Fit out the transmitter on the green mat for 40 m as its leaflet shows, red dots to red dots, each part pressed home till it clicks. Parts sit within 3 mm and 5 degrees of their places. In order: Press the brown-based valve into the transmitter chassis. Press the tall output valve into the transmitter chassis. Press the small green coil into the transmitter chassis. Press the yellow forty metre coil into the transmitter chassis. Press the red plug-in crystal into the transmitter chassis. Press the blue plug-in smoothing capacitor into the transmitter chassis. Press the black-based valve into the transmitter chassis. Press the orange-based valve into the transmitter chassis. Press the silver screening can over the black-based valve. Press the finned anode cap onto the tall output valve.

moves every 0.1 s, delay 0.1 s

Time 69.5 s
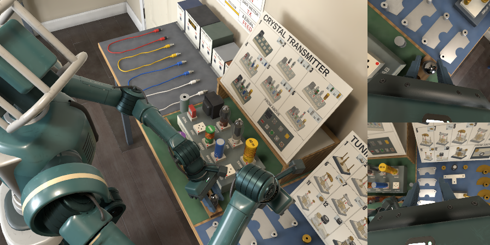C550 R560711364544584533560500420048e499711300 L527764386544585470443500418038e456725460

L500500501500500500500
L500500501500500500492
hold
hold
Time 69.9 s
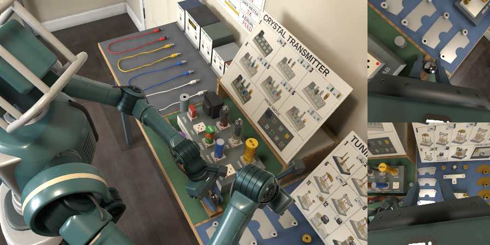C550 R560711364544584533560500420048e499711300 L527764386543585470443500418028e456725460

hold
L500500500500500500492
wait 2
L500486500
L500471500
L500459500
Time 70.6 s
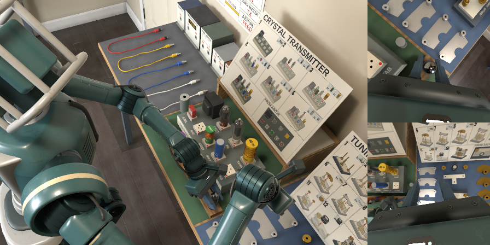C550 R560711364544584533560500420048e499711300 L527758386543585470443500418028e457723461

L500454499
L501452500
L501454502500499500500
L499458512500497500500
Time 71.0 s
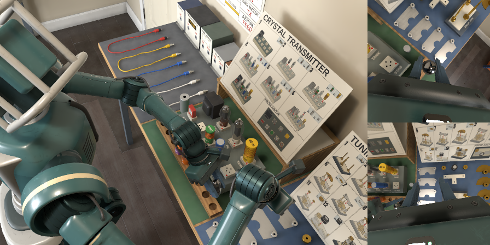C550 R560711364544584533560500420048e499711300 L527739386543585470443500418028e462714461

L498463524500496500500
L497478540500494500500e494497526
L495492551500492500500
L494500556500490500500
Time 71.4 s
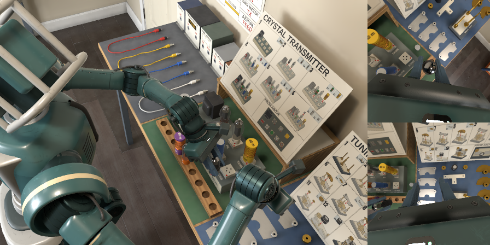C550 R560711364544584533560500420048e499711300 L526728401546585473450500413028e460711472

L494500556500490501500
L495501556500491501500
L495501556500491500500
L494501556501490500500
